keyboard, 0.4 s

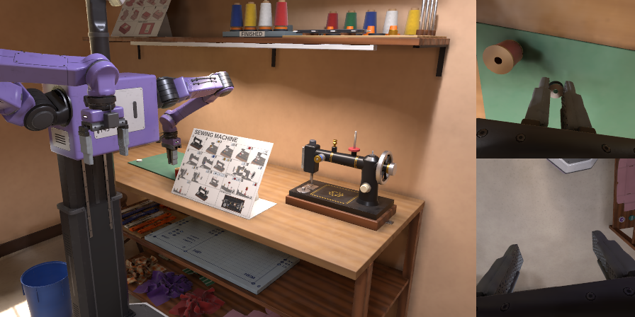R -339 291 992, 0 100 0, 63 0 78, 94. L -317 580 1863, 3 100 1, -72 2 69, 19. Base. Camera 1445, 0 29 96, 100 -1 0

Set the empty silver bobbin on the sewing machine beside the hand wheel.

L> d109 r17 w22 k1 e17 l5 x19
